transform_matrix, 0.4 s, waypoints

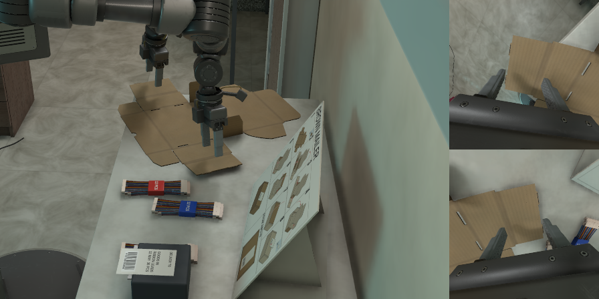R 507 -244 58, -1 -19 -98, 1 -98 19, 70. L 502 203 59, -1 19 -98, 1 -98 -19, 70. Base. Camera -102 -1604 1010, 36 76 -54, 91 -41 3
right matrix: 1.000 0.010 -0.006 0.507 0.009 -0.982 -0.190 -0.244 -0.008 0.190 -0.982 0.058; gripper: 0.070
left matrix: 1.000 0.012 -0.007 0.502 0.013 -0.982 0.189 0.203 -0.004 -0.190 -0.982 0.059; gripper: 0.070
base: 0.000 0.000 0.000

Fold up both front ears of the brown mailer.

right matrix: 1.000 0.015 -0.002 0.420 0.015 -0.998 0.056 -0.214 -0.002 -0.056 -0.998 0.070
left matrix: 1.000 0.011 0.000 0.416 0.011 -0.998 -0.059 0.172 -0.001 0.059 -0.998 0.071
